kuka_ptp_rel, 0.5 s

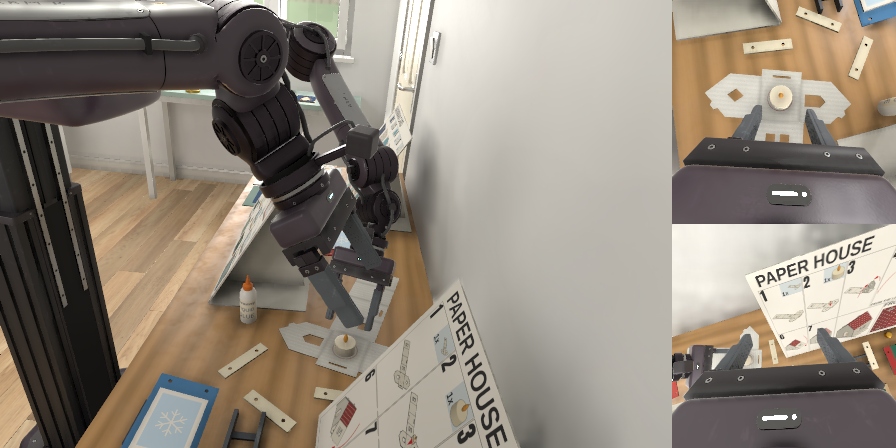R joints 73 60 -76 116 -69 -36 141, 547 -225 1008, 58 0 -82, -8 -99 -6, 94. L joints 74 15 -119 61 -30 27 -133, 524 -17 784, -9 -55 -83, -99 16 0, 62. Torso joints 781. Base. Camera 567 -612 1280, -12 88 -46, 98 18 8

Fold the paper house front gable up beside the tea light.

R: PTP_REL {A1 -3.93, A2 -14.62, A3 -5.95, A4 -11.27, A5 -2.43, A6 5.17, A7 7.71}
L: PTP_REL {A1 -0.94, A2 4.99, A3 0.41, A4 -0.44, A5 2.89, A6 6.20, A7 -3.49}
